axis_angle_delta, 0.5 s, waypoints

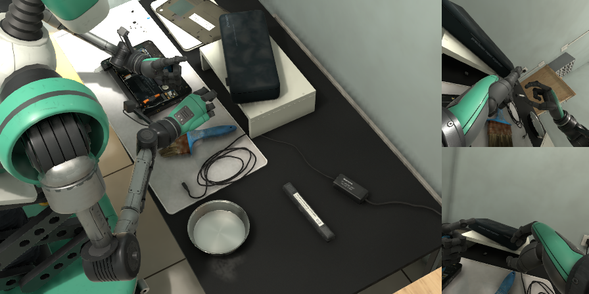R 534 52 146, 57 48 -67, 79 -7 61, 32, tips 15 23 125, 24 70 125, 6 70 125, -10 40 66, -21 39 59. L 500 152 131, -19 -98 4, -98 19 -2, 0, tips 67 -95 80, 23 -42 60, 5 -41 60, -12 -35 47, -29 -43 56. Camera 126 -988 1412, 24 56 -79, 88 -47 -6

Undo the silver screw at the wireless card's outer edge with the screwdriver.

right position: 0.0 0.0 -0.1; gripper: 3.2; thumb: 0.0 0.0 -0.1; index: 0.0 0.0 0.0; little: 0.0 0.0 0.0
left position: -2.5 1.1 -0.2; rotation: -0.03 0.00 -1.00 22.9; thumb: -0.2 -0.1 0.0; index: 0.0 -0.3 -0.4; middle: 0.0 -0.3 -0.5; ring: 0.0 -0.2 -0.1; little: 0.0 -0.1 -0.1
